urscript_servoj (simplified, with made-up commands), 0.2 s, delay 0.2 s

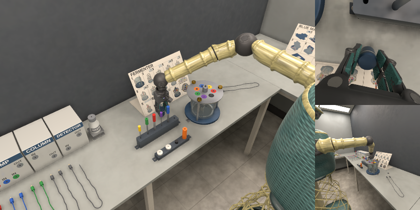R joints 95 4 59 69 -72 -64 67, 844 133 64, 0 0 -100, 14 99 0, 40. Torso joints 724. Base. Camera -34 775 1112, 60 -42 -68, -59 -80 -3
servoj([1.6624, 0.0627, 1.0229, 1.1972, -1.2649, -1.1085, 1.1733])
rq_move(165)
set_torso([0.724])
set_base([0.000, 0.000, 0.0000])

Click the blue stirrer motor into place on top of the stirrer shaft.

servoj([1.7590, 0.1490, 1.0599, 1.3269, -1.2508, -1.1608, 1.1987])
rq_move(186)
set_base([0.000, 0.000, 0.0003])
